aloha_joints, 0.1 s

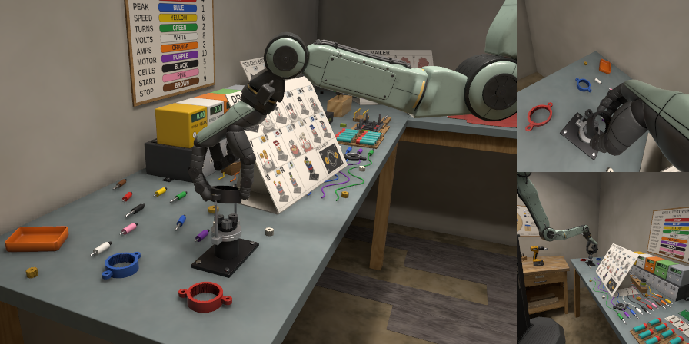R joints -50 15 89 -2 -73 16, 438 463 137, -15 1 -99, 79 60 -12, 49, tips 18 20 149, 32 87 149, 8 88 149, -14 51 67. Torso joints 819. Base. Camera -204 864 443, 76 -56 -34, -59 -81 1
[-0.880, 0.259, 1.559, -0.041, -1.281, 0.277, 0.42, 0.018, 0.020, 0.149, 0.032, 0.087, 0.149, 0.008, 0.088, 0.149, -0.014, 0.051, 0.067, 0.819, 0.000, 0.000, 0.000]

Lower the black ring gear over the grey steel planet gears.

[-0.895, 0.233, 1.589, -0.077, -1.251, 0.297, 0.30, 0.023, 0.062, 0.137, 0.029, 0.068, 0.145, 0.007, 0.069, 0.143, -0.013, 0.051, 0.067, 0.819, 0.000, 0.000, 0.000]
